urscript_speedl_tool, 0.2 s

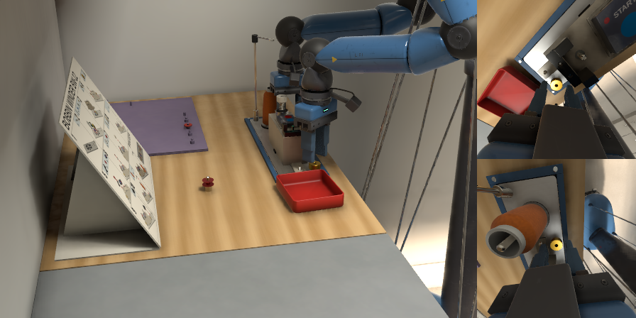R 117 612 1618, 0 100 0, 98 0 22, 36. L 155 609 1388, 0 100 0, 68 0 73, 36. Base. Camera 1480, -1 41 91, 100 3 0

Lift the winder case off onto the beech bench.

speedl(in_tool([-0.001, 0.021, -0.089, 0.01, 0.00, -0.43]), a=5) # right
rq_move(156) # right
speedl(in_tool([-0.002, 0.000, -0.121, 0.00, 0.01, 0.66]), a=5) # left
rq_move(156) # left
set_base([0.000, 0.000, 0.00])
